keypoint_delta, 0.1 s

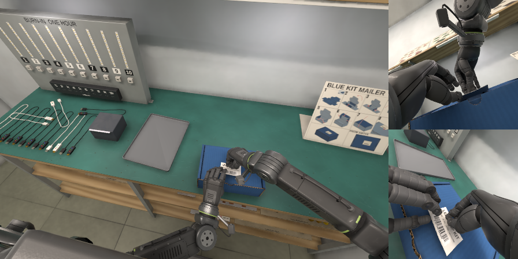R 132 587 319, -14 99 6, -39 -11 91, 0, tips 12 36 102, 18 42 106, 3 40 103, -11 42 102, -23 44 92. L 104 574 277, 43 34 84, 7 91 -41, 11, tips 13 -28 105, 17 -51 106, 3 -51 106, -10 -51 102, -23 -53 91. Base. Head 12 50. Camera 1477, 0 77 64, 100 0 0

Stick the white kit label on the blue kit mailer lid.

R501506500500499498500500498t500501500i501500500m500503502r500500500l500500500 L489496493499503498499495501t500501500i500500500m500500499r500500500l500499500 B500500500
